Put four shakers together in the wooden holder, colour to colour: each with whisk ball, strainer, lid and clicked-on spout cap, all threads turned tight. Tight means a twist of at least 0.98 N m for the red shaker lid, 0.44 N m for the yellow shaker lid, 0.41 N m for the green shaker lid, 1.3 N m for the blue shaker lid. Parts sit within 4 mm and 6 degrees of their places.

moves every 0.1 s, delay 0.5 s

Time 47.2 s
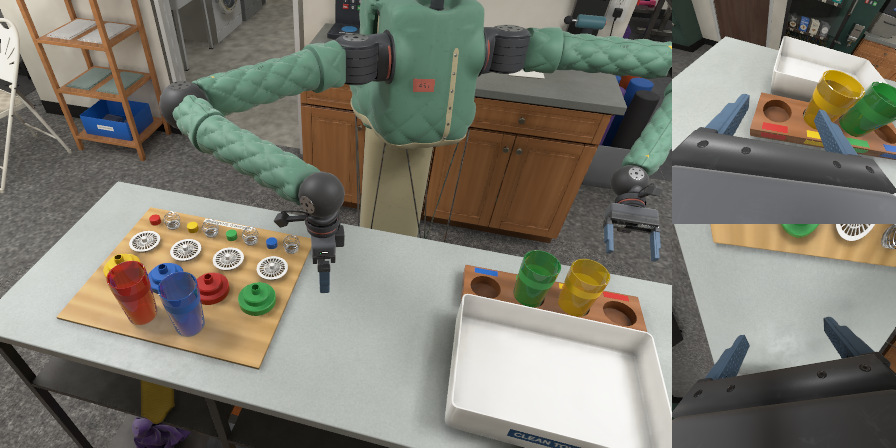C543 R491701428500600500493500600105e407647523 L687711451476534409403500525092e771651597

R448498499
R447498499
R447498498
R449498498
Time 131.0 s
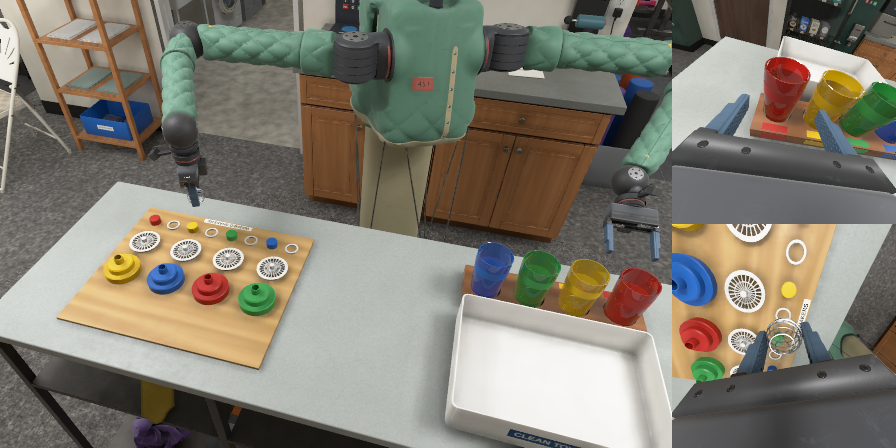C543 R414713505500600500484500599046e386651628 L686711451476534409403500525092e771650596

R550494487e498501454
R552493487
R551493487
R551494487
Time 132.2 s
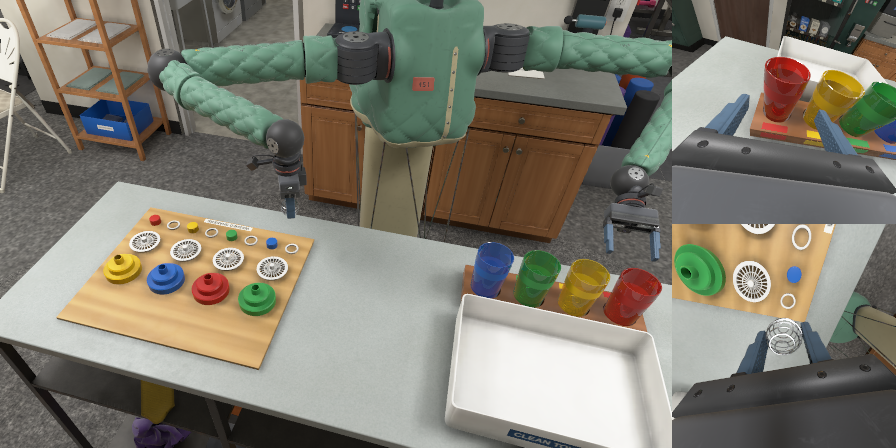C543 R480706485500600500484500599046e387651570 L686711451476534409403500525092e771650597

R550493487
R550493487
R551494487
R551494487e539483448 Le500500494
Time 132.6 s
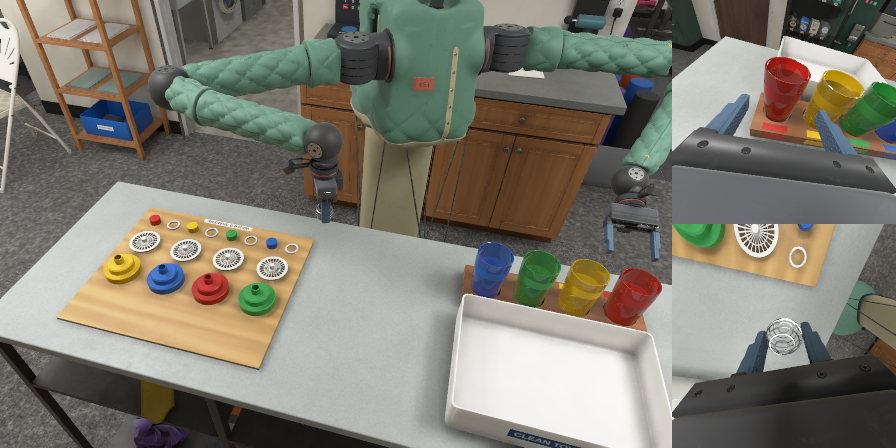C543 R503704479500600500484500599046e395652545 L687711451476534409403500525092e771650597

R550494486e541480451
R550493486
R551495487
R549493487
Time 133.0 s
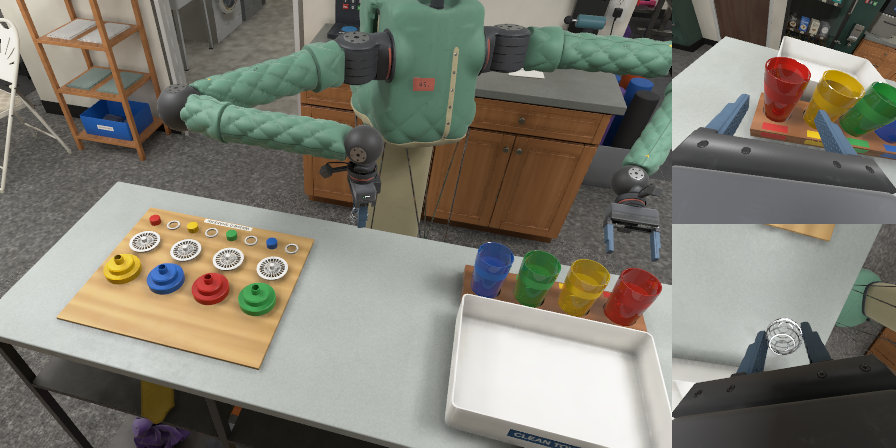C543 R525702472500600500484500599046e409653521 L687711451476534409403500525092e771650597

R549494487
R549494487e549495464
R550494486
R550494486
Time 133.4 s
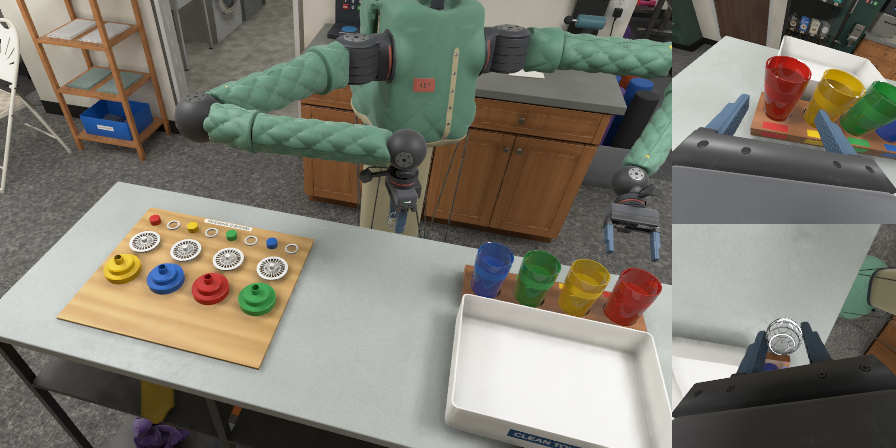C543 R547700466499600500484500599046e426647501 L687711451476534409403500525092e771651597

R549496487
R549497487
R547500487
R541504489e545502482
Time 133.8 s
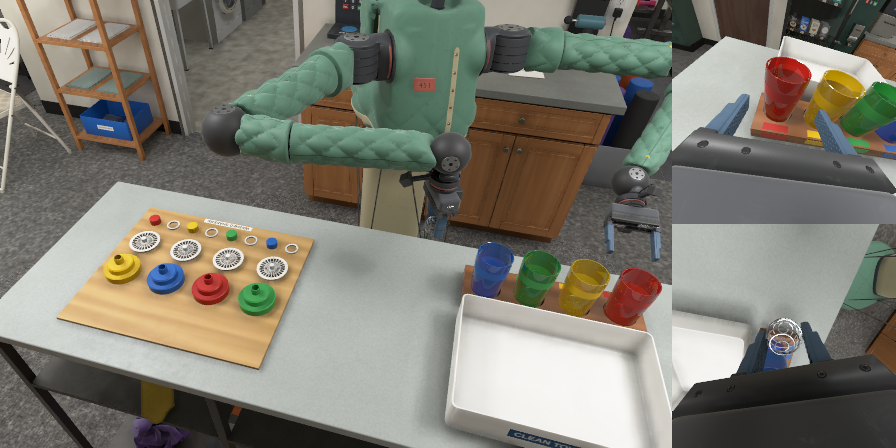C543 R570698459499600500484500599046e446645486 L687711451476534409403500525092e771650597

R532507492
R520508495
R509509498
R502506499
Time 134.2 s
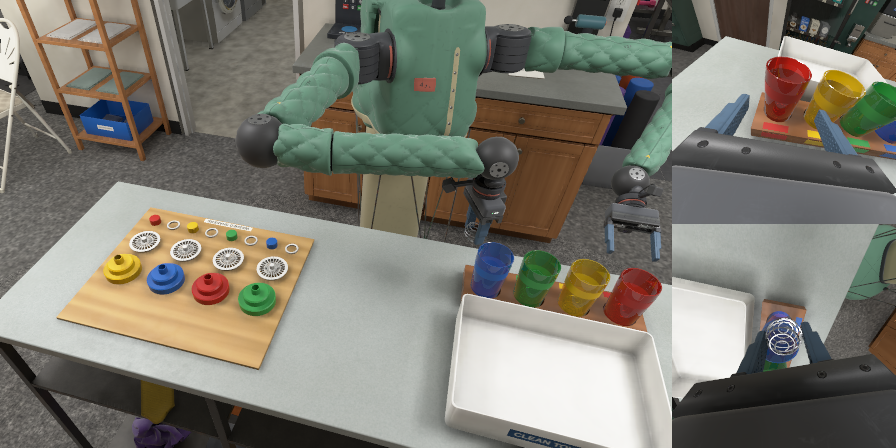C543 R592697453499600501484499599046e468645475 L687711451476534409403500525092e771650597

hold
hold
hold
hold
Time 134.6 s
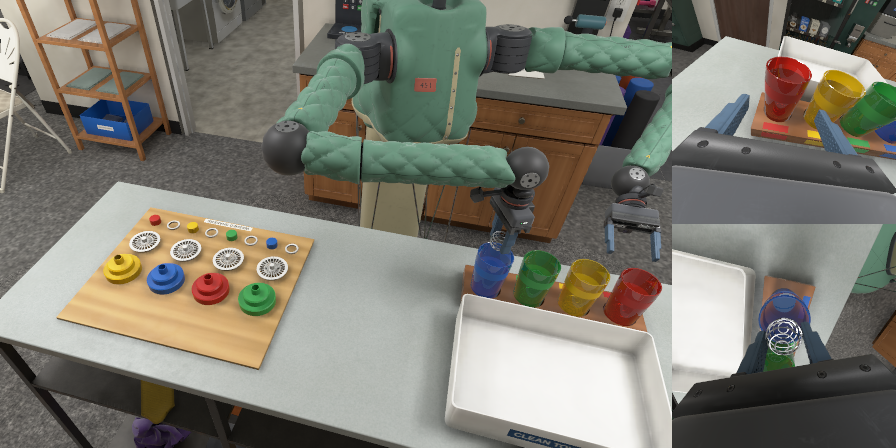C543 R602701450500600500484500599046e477646472 L687711451476534409403500525092e771650597

hold
R497499502
hold
R497499501
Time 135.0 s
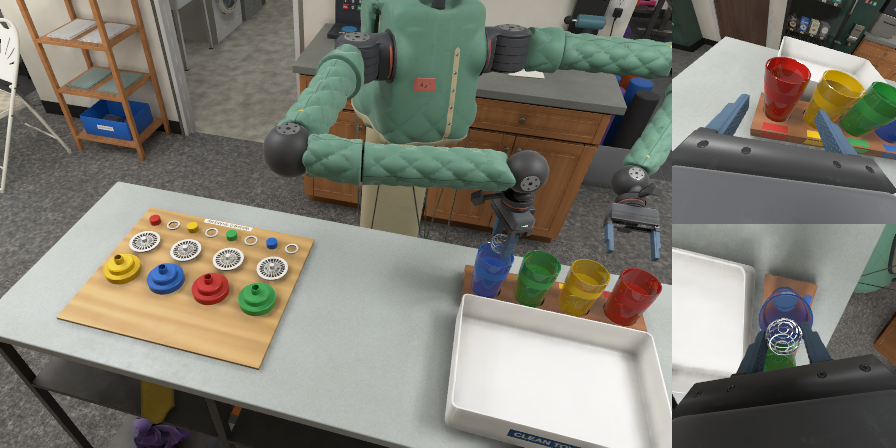C543 R602702449500600500484500599046e478647471 L687711451476534409403500525092e771650597

hold
hold
R500505502
R499513503
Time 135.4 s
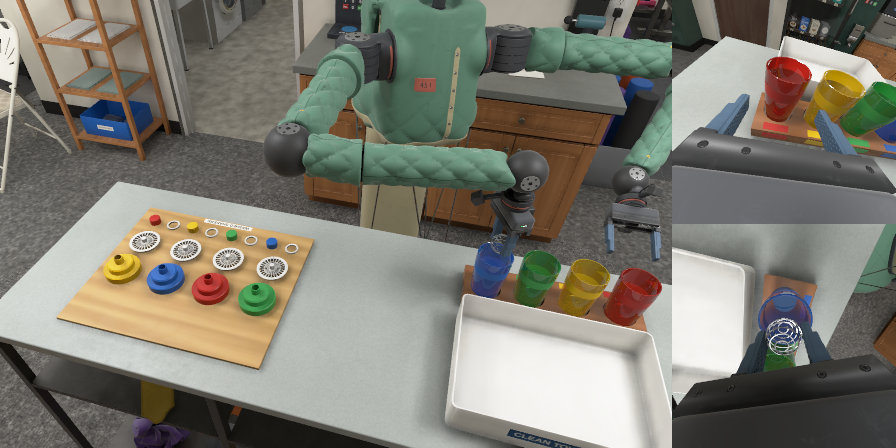C543 R602702450500600500484500599046e477647472 L687711451476534409403500525092e771650597

R499517502
R498519501
R499517501
R499515501
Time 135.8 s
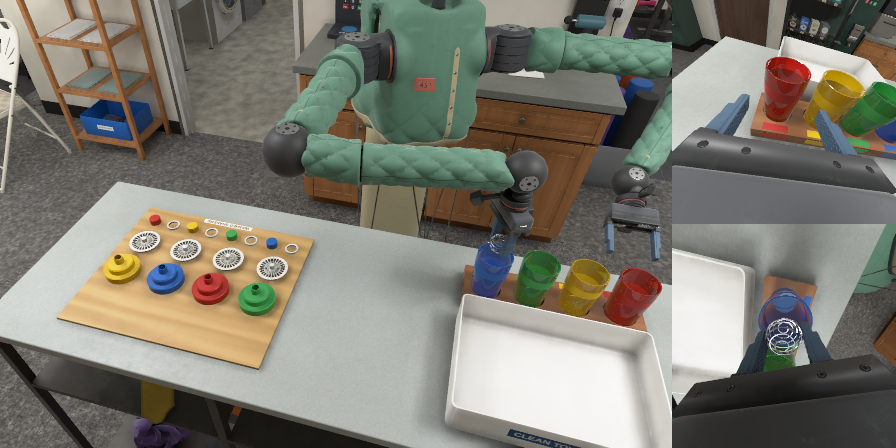C543 R602703450500600500484500599046e477647472 L687711451476534409403500525092e771650597

R499511501
R499509501500500500510
R498504501500500500505
R498500501
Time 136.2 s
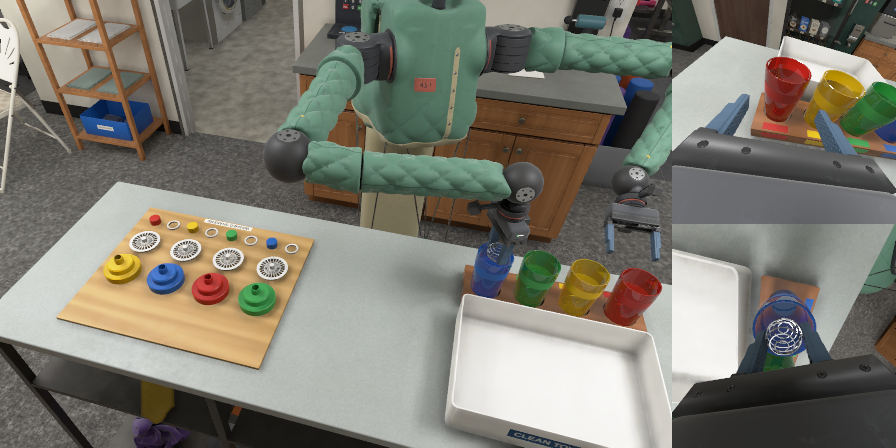C543 R602712450500600500484500599046e477652472 L687711451476534409403500525092e771650597

hold
R499497501
R499488501
R498478501
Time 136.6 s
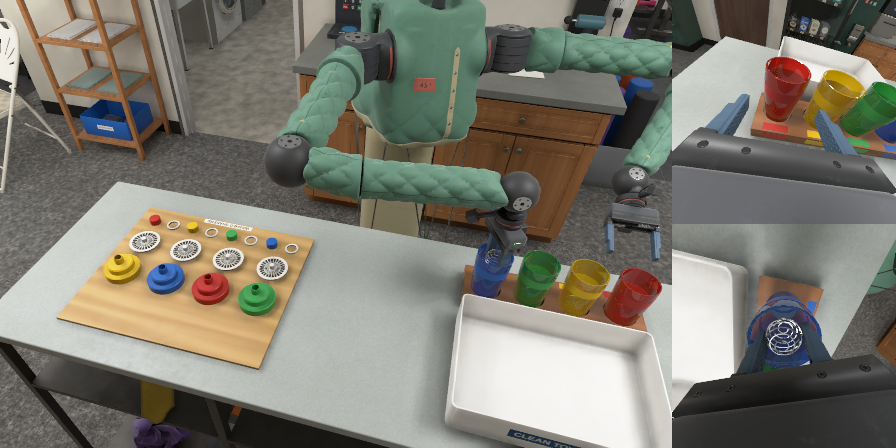C543 R602716450500600500484500599051e477654472 L687711451476534409403500525092e771650597

R492473502
R484472503500500500484e491488503
R469482505e478490508
R456493507
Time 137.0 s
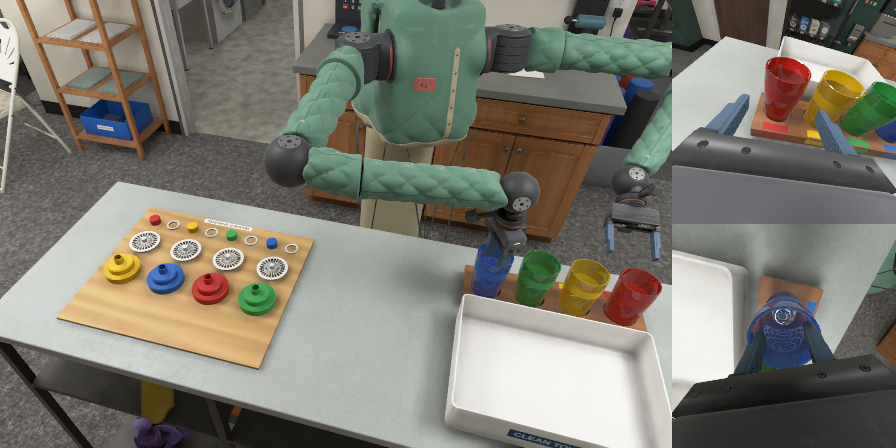C543 R602714450500600500484500599051e477653472 L687711451476534409403500525092e771650597

R449503507
R446507507
R446509508500500500500
R446509508
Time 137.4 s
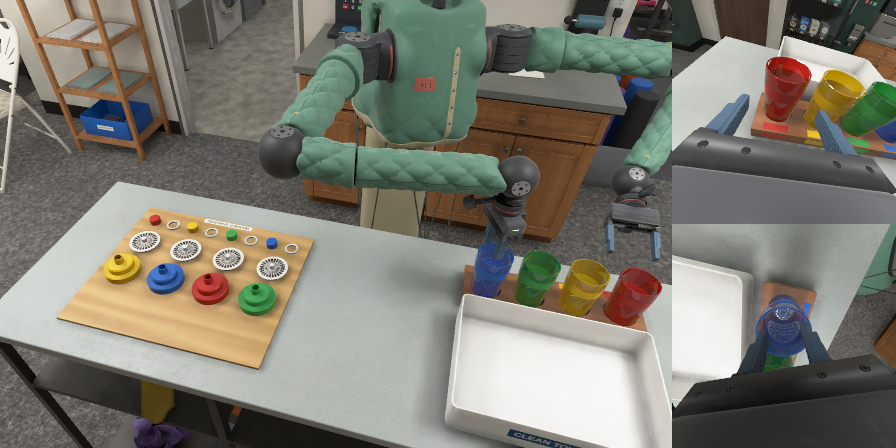C543 R595704451500600500484500599035e470648474 L687711451476534409403500525092e771650597

R447509508e458505527
R448509508e459504529
R446509508e459505532
R447509508e461504533
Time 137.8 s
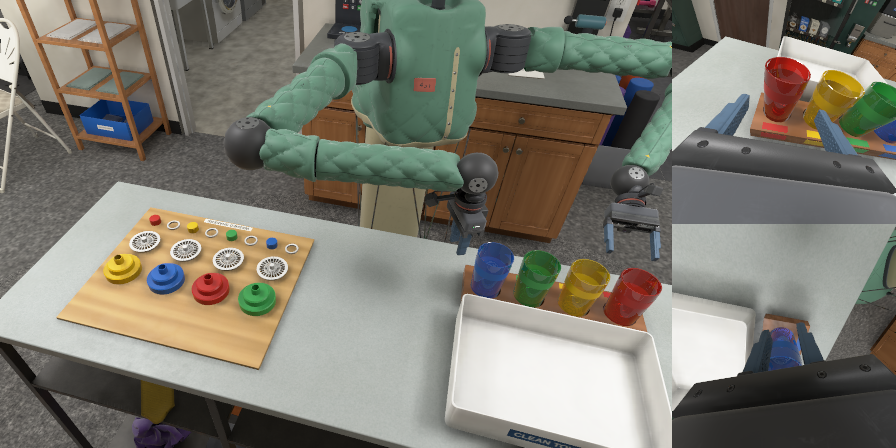C543 R572707454500600500484500599035e449650484 L687711451476534409403500525092e771650597

R446509508
R445509508
R447509508
R446509507
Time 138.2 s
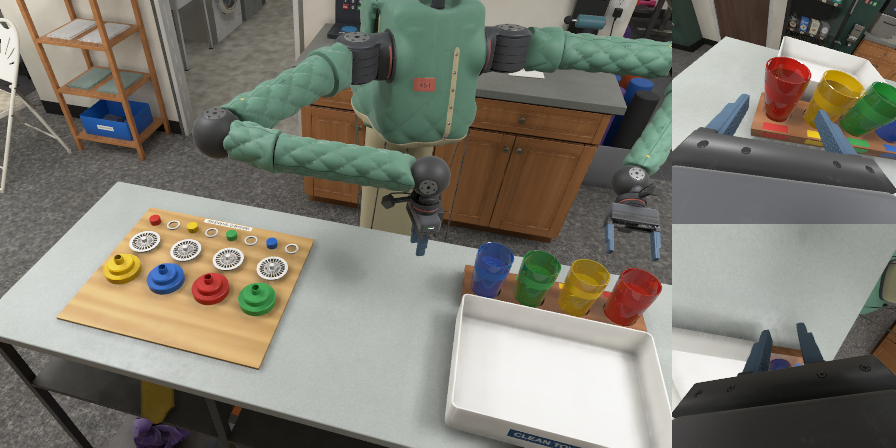C543 R549712457500600500484500599035e429652499 L687711451476534409403500525092e771650597

R446509508
R446509508e472500541
R446509508e476498540
R447509508
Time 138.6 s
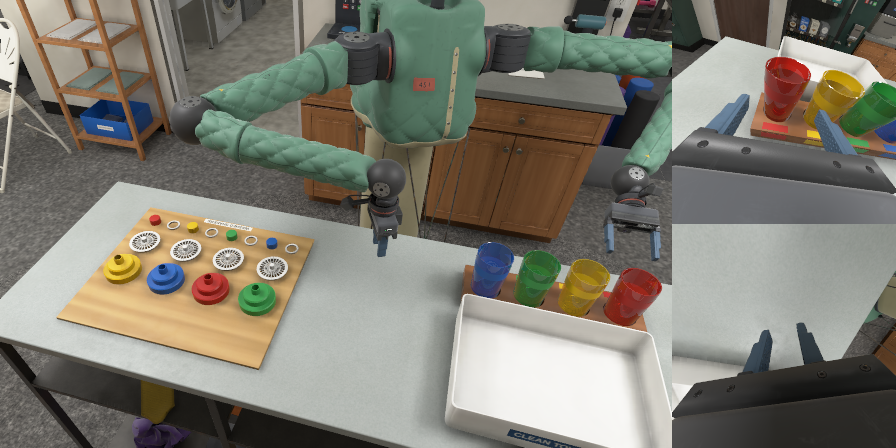C543 R526716461500600500484500599035e412653517 L687711451476534409403500525092e771651597

R446509508
R446509508
R448509508
R449509507
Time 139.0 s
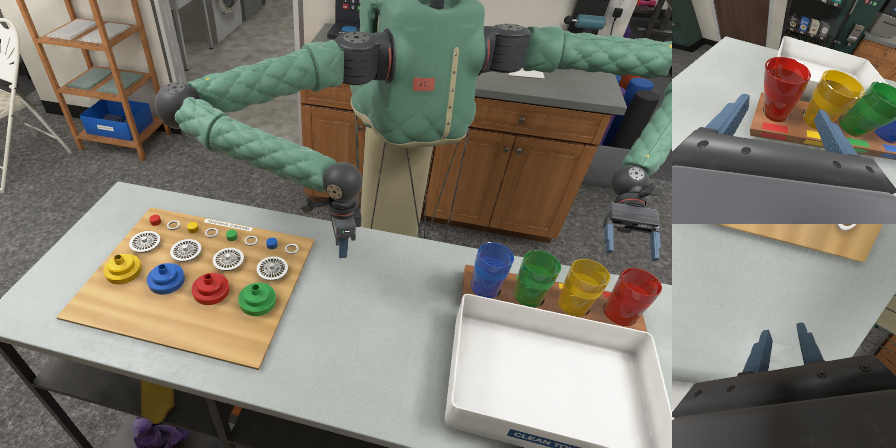C543 R503721464500600500484500599035e399653536 L687711451476534409403500525092e771650597

R455509507
R463510506
R476510504
R486509503
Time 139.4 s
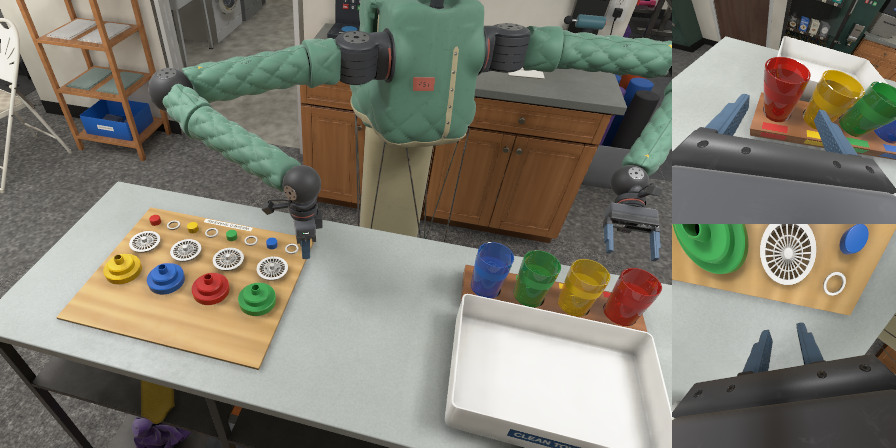C543 R479725467500600500484500599035e391653556 L687711451476534409403500525092e771650597

R495504501
hold
hold
hold
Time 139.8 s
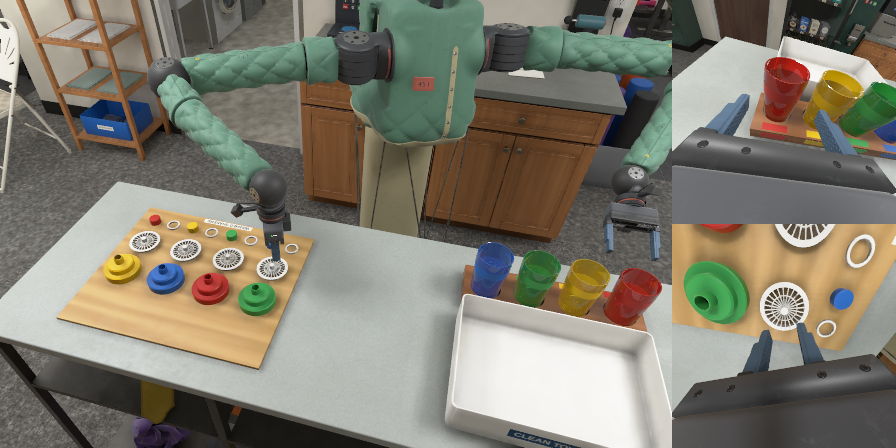C543 R463730469500600500484500599035e387653568 L686711451476534409403500525092e771650597

hold
hold
R502498501
hold
hold
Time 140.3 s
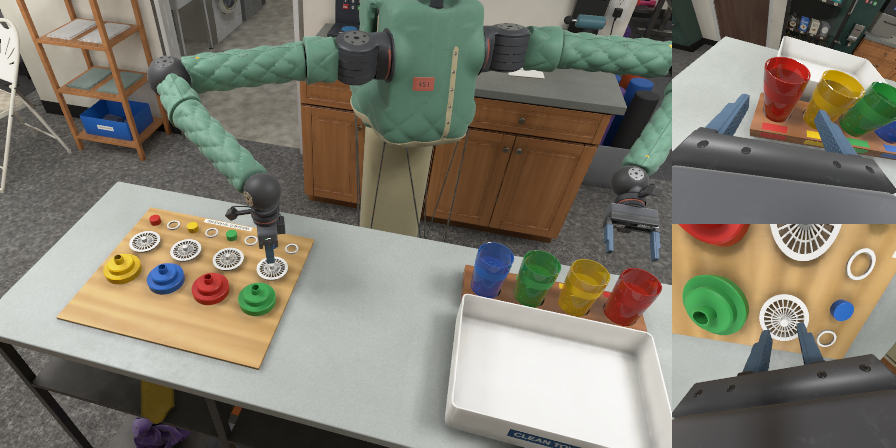C543 R461732469500600500484500599035e387653569 L686711451476534409403500525092e771650597

hold
R501505501
R501513501
R500519501
R500521501
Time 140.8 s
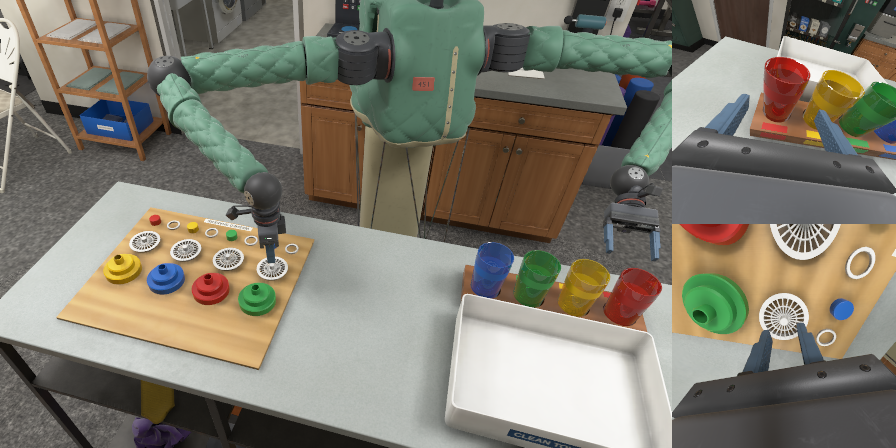C543 R462732469500600500484500599035e387653569 L686711451476534409403500525092e771650597

R501516501
R501510502
R500504502
hold
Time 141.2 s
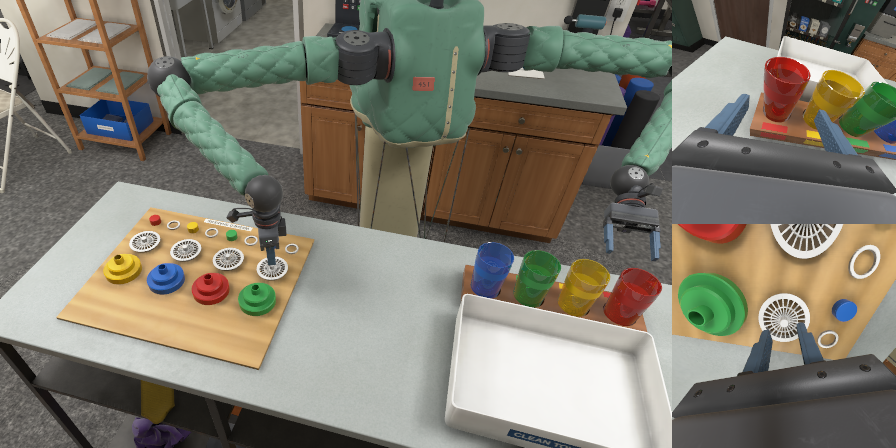C543 R462736469500600500484500599035e387653568 L686711451476534409403500525092e771650597

R500498501
R501498501500500500474
hold
hold
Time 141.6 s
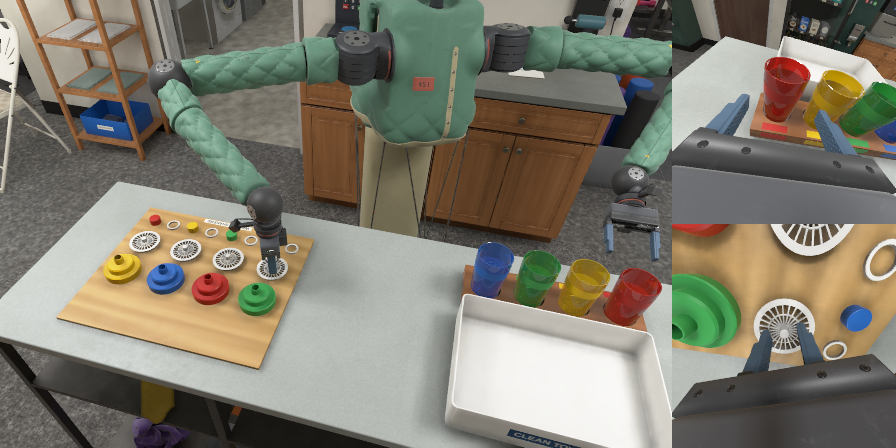C543 R462743469500600500484500599035e388654566 L686711451476534409403500525092e771650597

hold
hold
hold
R500493501500500500496
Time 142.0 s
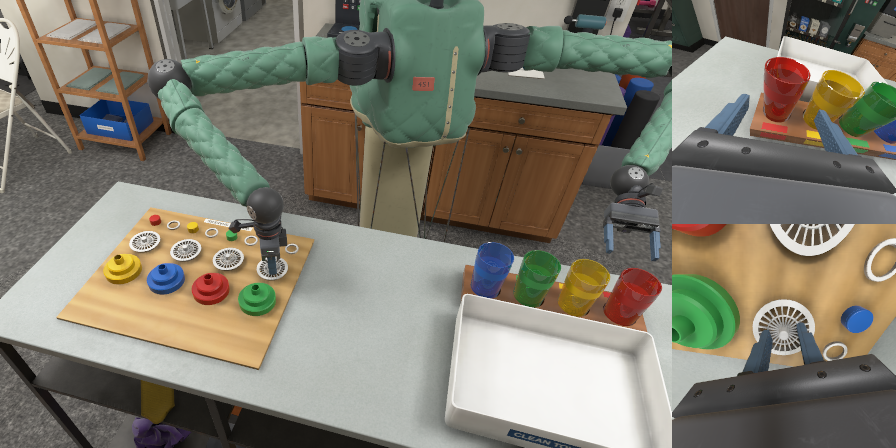C543 R462743469500600500484500599027e388654566 L686711451476534409403500525092e771650597

R500483501500500500504
R502471501
R505459500
R513454499
R523455497
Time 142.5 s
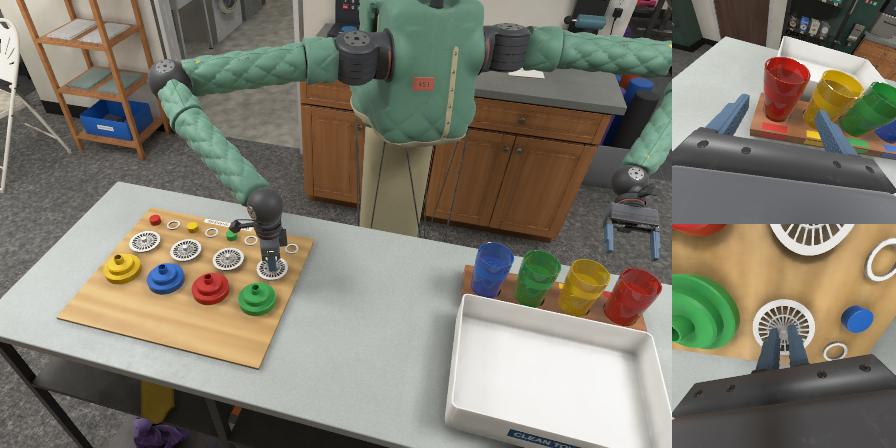C543 R462743469500600500484500599013e387654567 L686711451476534409403500525092e771650597

R533462495
R542468493
R547476492
R549483492
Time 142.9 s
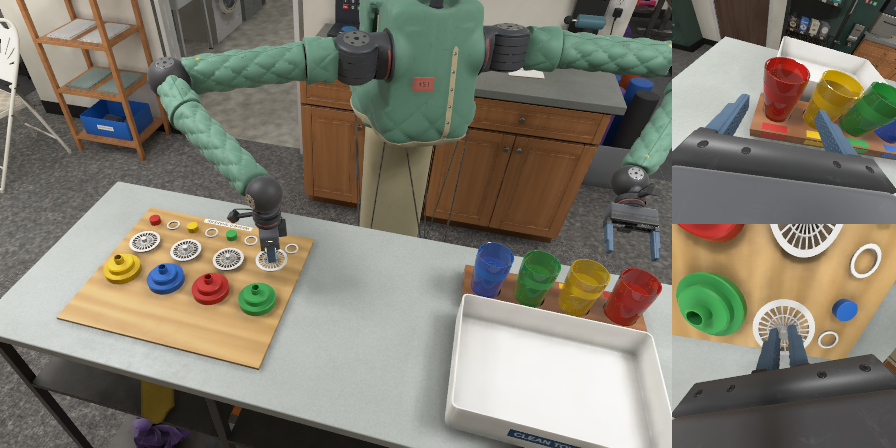C543 R463729469500600500484500599013e387652568 L686711451476534409403500525092e771650597

R551487493
R550491493
R552492493
R552493492
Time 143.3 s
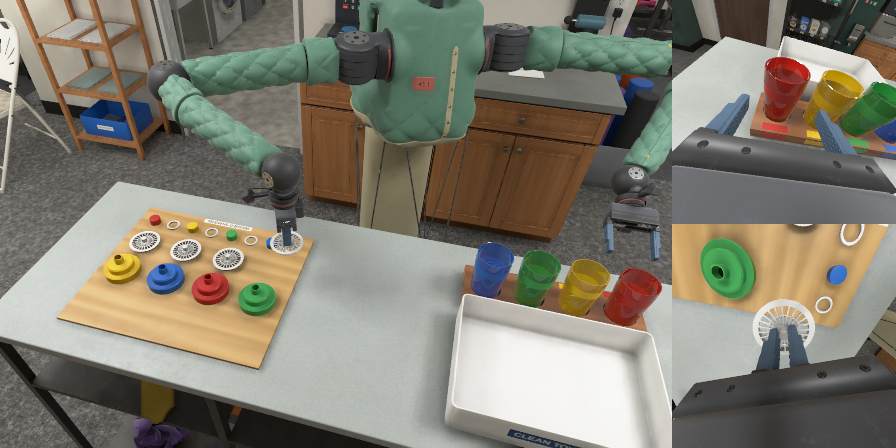C543 R478714466500600500484500599013e391653554 L687711451476534409403500525092e771650597

R553494492
R551494492
R552493492
R551493492
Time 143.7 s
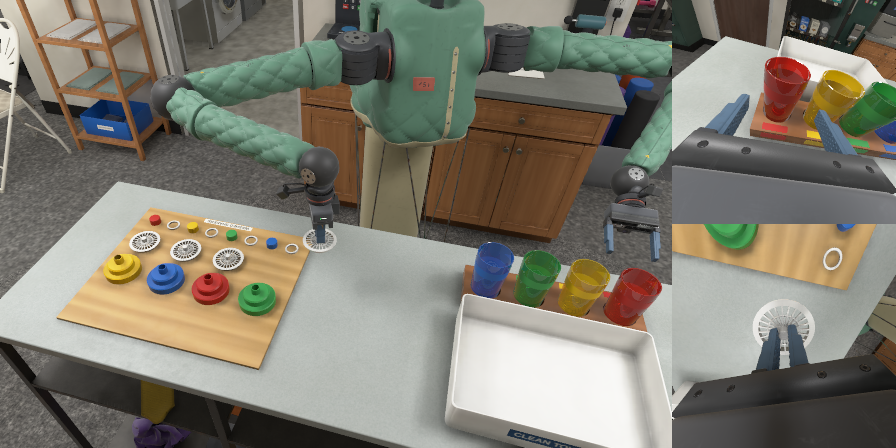C543 R500709462500600500484500599013e400655535 L686711451476534409403500525092e771650597

R551493492
R550493492e540466459 Le500501494
R551493492e542463461
R553492491e547480461 Le499499493
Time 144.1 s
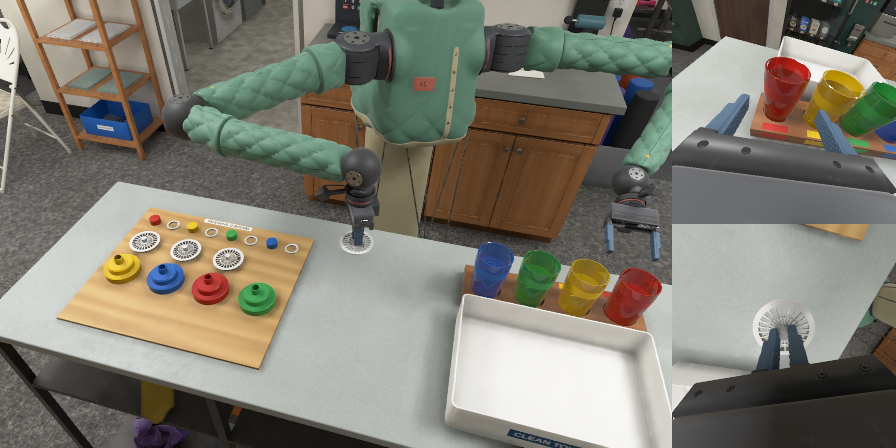C543 R523707458500600500484499599013e414657515 L687711451476534409403500525092e771650597

R554494492e548498463
R551493491e548500467
R550494492e550499469
R550493492e549499472
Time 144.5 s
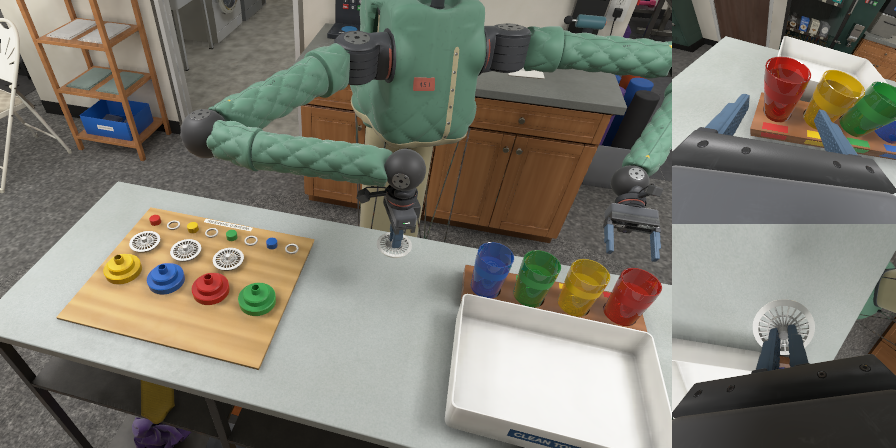C543 R545704454499600500484500599013e430649498 L687711451476534409403500525092e771651597

R550493493e551500474
R550493493e553500476
R550493492e552498479
R550494491
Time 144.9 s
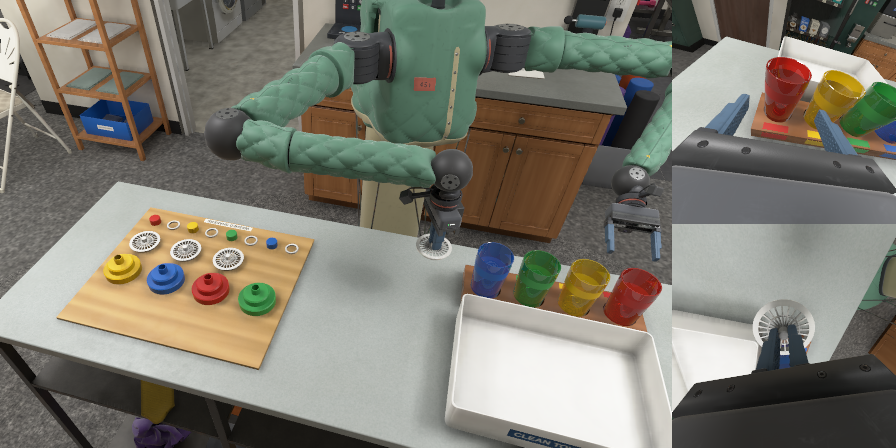C543 R569702450499600501484499599013e450647484 L687712451476534409403500525092e771650597

R550493491
R550492492
R549493492
R550493492
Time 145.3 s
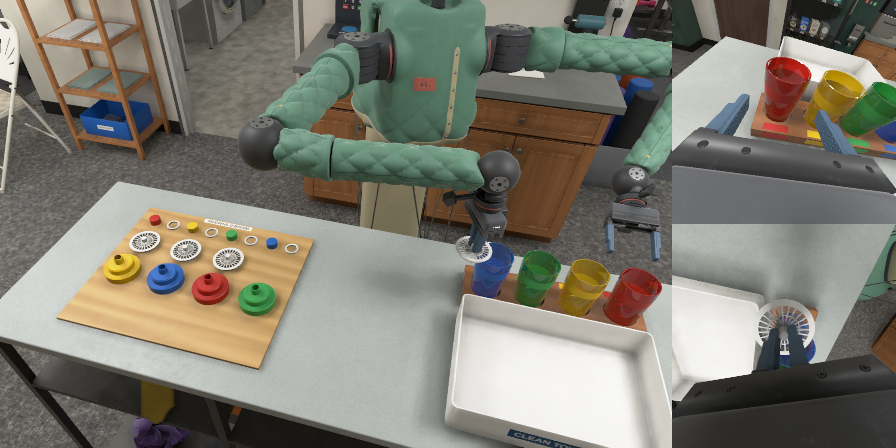C543 R592700446499600501484499599013e471646474 L687711451476534409403500525092e771650597

R551493492
R549493492
R549493492
R549493492
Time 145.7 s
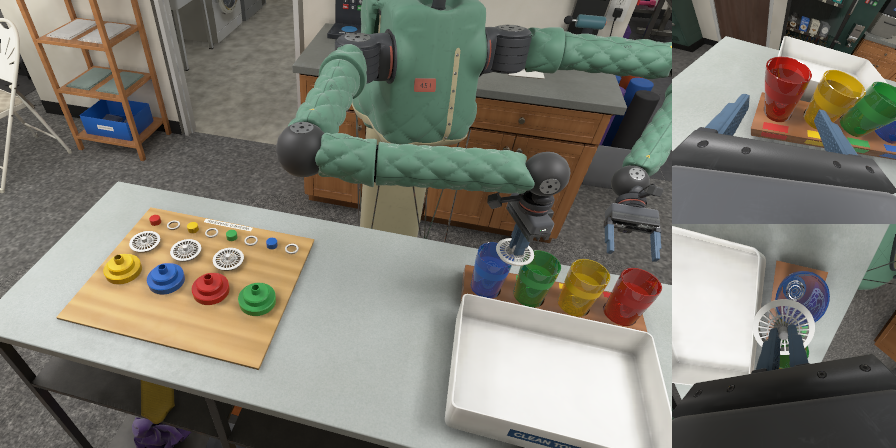C543 R614697441499600501484499599013e493645468 L687712451476534409403500525092e771650597

R550495492
R551496492
R550498492
R549501492
